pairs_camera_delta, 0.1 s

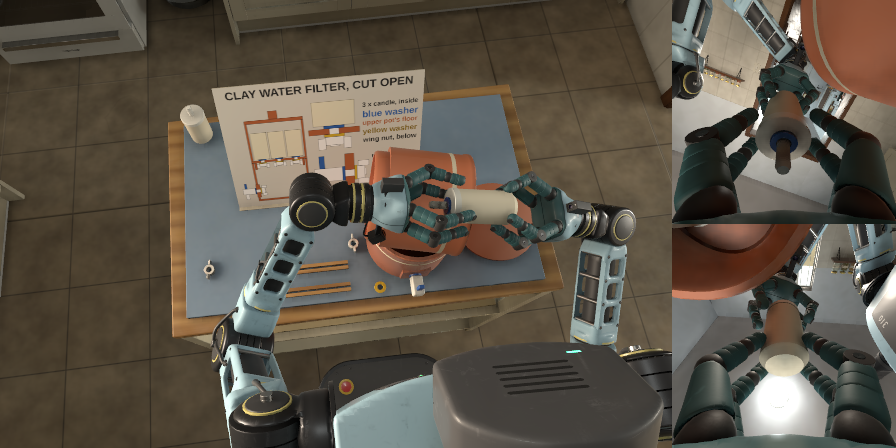R 258 -25 770, -91 -11 -40, 2 95 -32, 35, tips 19 -25 130, 19 26 131, -19 24 131, -19 -24 131. L 184 -28 761, 100 2 10, -4 -78 63, 52, tips 18 34 131, 19 -34 131, -19 -34 131, -19 34 131. Base. Camera 1941, 0 -32 -95

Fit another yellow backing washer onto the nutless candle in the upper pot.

R: position x=+0 y=+0 z=+0 rotation rx=+0.0 ry=-0.1 rz=+0.0 grip=-15 thumb thumb_x=-1 thumb_y=+16 thumb_z=-5 index index_x=+0 index_y=-26 index_z=-10 middle middle_x=+0 middle_y=-26 middle_z=-10 ring ring_x=+0 ring_y=+24 ring_z=-10 | L: position x=-27 y=+0 z=-3 grip=-1 thumb thumb_x=+0 thumb_y=-1 thumb_z=+0 index index_x=+0 index_y=+1 index_z=+0 ring ring_x=+0 ring_y=+0 ring_z=+0 | base forward=+0 left=+0 turn_left=+0.0
